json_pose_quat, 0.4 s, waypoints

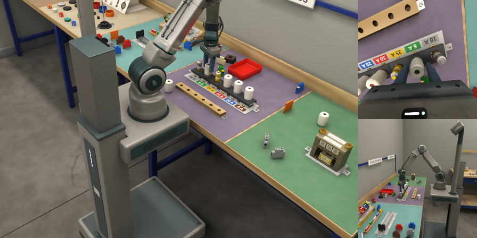R 507 122 81, 1 1 -100, 26 97 1, 47. Base. Camera -608 -948 968, 52 59 -62, 77 -64 3
{"arm": {"position": [0.507, 0.122, 0.081], "rotation": [0.005, 0.132, 0.991, 0.003], "gripper": 0.047}, "base": [0.000, 0.000, 0.000]}

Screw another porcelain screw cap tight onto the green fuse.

{"arm": {"rotation": [0.006, -0.242, 0.970, 0.002]}}
